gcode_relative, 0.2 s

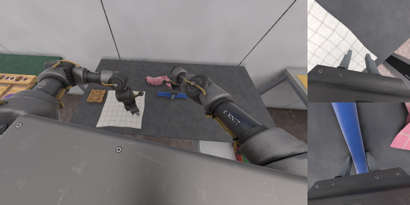R 617 -39 814, 0 0 -100, 99 11 0, 42. L 386 192 872, 2 -17 -99, -78 -61 9, 40. Base. Head 12 60. Camera 115 14 1523, 49 10 -87, 21 -98 0

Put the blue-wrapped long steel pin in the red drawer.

G4 P0
